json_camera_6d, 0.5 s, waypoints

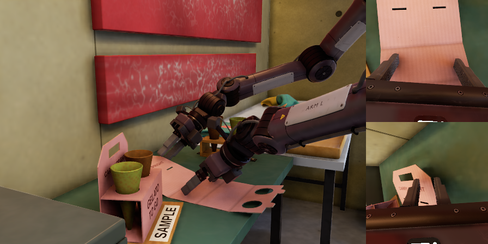R -53 97 1007, -68 71 -19, 39 57 73, 26. L 46 153 863, -53 60 60, 66 -16 74, 102. Base. Camera 334, -1 -98 -19
{"right": {"position": [-0.053, 0.097, 1.007], "rotation": [-0.625, -0.417, 0.660, 0.388, 0.569, 0.726], "gripper": 0.026}, "left": {"position": [0.046, 0.153, 0.863], "rotation": [-0.536, -0.785, 0.311, 0.657, -0.156, 0.737], "gripper": 0.102}, "base": [0.000, 0.000, 0.000]}

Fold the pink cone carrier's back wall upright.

{"right": {"position": [-0.042, 0.075, 0.993], "rotation": [-0.741, -0.562, 0.366, 0.091, 0.457, 0.885], "gripper": 0.023}, "left": {"position": [0.047, 0.160, 0.862], "rotation": [-0.545, -0.775, 0.320, 0.656, -0.157, 0.738], "gripper": 0.102}, "base": [0.000, 0.000, 0.000]}
